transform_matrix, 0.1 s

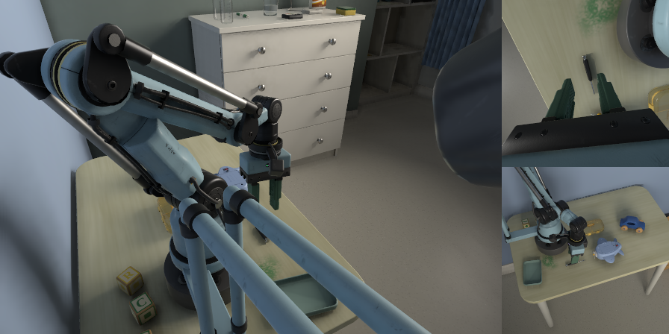R 159 58 81, -6 -11 -99, -100 8 5, 38. Camera -97 -412 526, 36 76 -54, 90 -44 -1
matrix: -0.070 -0.996 -0.060 0.159 -0.990 0.077 -0.114 0.058 0.119 0.052 -0.992 0.081; gripper: 0.038

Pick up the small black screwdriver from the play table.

matrix: -0.008 -0.998 -0.065 0.150 -0.992 0.016 -0.122 0.050 0.123 0.063 -0.990 0.072
